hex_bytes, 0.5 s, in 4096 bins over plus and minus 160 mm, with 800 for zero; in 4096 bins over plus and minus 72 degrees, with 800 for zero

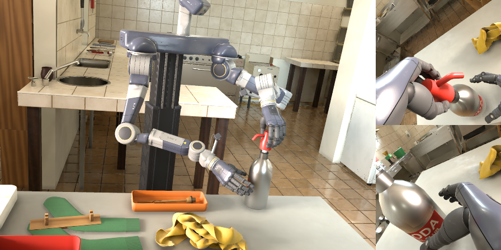R 300 600 1299, 92 38 8, 8 0 -100, 96, tips 15 -13 123, 21 105 124, 4 107 125, -13 107 122, -27 102 103. L 348 435 1301, 0 100 0, -28 0 96, 37, tips 15 -19 124, 21 -71 125, 4 -71 125, -12 -64 121, -28 -66 110. Base. Camera 703, 3 29 96, 99 -11 0

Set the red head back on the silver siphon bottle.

8987F8A548008008000008008008008008008008008008008008008008008008007FB80686B7FF810800C62800800800800800800800800800800800800800800800800800800
